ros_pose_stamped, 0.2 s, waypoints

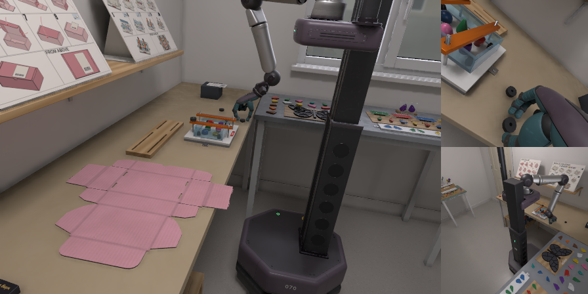R 331 -152 803, 0 0 -100, 100 -2 0, 32, tips 16 23 125, 23 69 125, 6 70 125, -10 40 66, -21 39 59. Base. Camera 188 1274 1294, 15 -90 -42, -98 -20 7
pose: {position: {x: 0.3310, y: -0.1520, z: 0.8025}, orientation: {x: -0.716, y: -0.698, z: 0.002, w: 0.001}}
gripper: {position: 0.0315}
thumb: {thumb_x: 0.0155, thumb_y: 0.0230, thumb_z: 0.1246}
index: {index_x: 0.0235, index_y: 0.0692, index_z: 0.1253}
middle: {middle_x: 0.0063, middle_y: 0.0698, middle_z: 0.1250}
ring: {ring_x: -0.0100, ring_y: 0.0399, ring_z: 0.0659}
little: {little_x: -0.0213, little_y: 0.0393, little_z: 0.0594}
base: {forward: 0.0000, left: 0.0000, turn_left: 0.000}

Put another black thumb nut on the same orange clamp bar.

pose: {position: {x: 0.3307, y: -0.1522, z: 0.7949}, orientation: {x: -0.716, y: -0.698, z: 0.002, w: 0.000}}
gripper: {position: 0.0175}
thumb: {thumb_x: 0.0149, thumb_y: 0.0308, thumb_z: 0.1246}
index: {index_x: 0.0235, index_y: 0.0611, index_z: 0.1253}
middle: {middle_x: 0.0063, middle_y: 0.0633, middle_z: 0.1250}
ring: {ring_x: -0.0101, ring_y: 0.0408, ring_z: 0.0648}
little: {little_x: -0.0208, little_y: 0.0386, little_z: 0.0587}
base: {forward: 0.0000, left: 0.0004, turn_left: 0.000}
